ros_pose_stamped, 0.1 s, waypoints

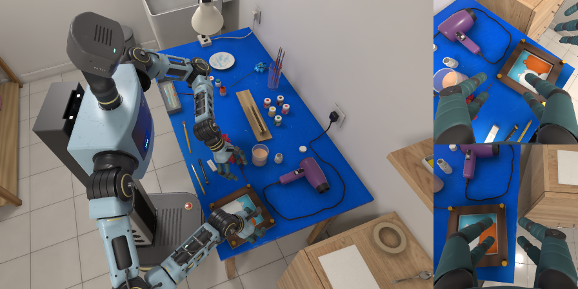R 468 -229 146, 51 24 -82, 42 -91 -1, 40, tips 18 -28 131, 19 28 131, -19 28 131, -19 -28 131. L 414 -15 171, 49 -29 -82, -51 -86 0, 61, tips 18 38 131, 19 -39 131, -19 -39 131, -19 39 131. Base. Camera 374 -581 1185, -3 56 -83, 100 -2 -5
right_pose: {position: {x: 0.4679, y: -0.2289, z: 0.1461}, orientation: {x: -0.934, y: -0.202, z: -0.289, w: 0.067}}
right_gripper: {position: 0.0399}
right_thumb: {thumb_x: 0.0185, thumb_y: -0.0282, thumb_z: 0.1310}
right_index: {index_x: 0.0186, index_y: 0.0279, index_z: 0.1311}
right_middle: {middle_x: -0.0186, middle_y: 0.0278, middle_z: 0.1311}
right_ring: {ring_x: -0.0186, ring_y: -0.0280, ring_z: 0.1314}
left_pose: {position: {x: 0.4143, y: -0.0154, z: 0.1710}, orientation: {x: 0.919, y: -0.255, z: 0.291, w: 0.079}}
left_gripper: {position: 0.0607}
left_thumb: {thumb_x: 0.0184, thumb_y: 0.0384, thumb_z: 0.1312}
left_index: {index_x: 0.0186, index_y: -0.0385, index_z: 0.1313}
left_middle: {middle_x: -0.0186, middle_y: -0.0385, middle_z: 0.1312}
left_ring: {ring_x: -0.0186, ring_y: 0.0386, ring_z: 0.1311}
base: {forward: 0.0000, left: 0.0000, turn_left: 0.000}

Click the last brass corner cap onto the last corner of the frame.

finished: true
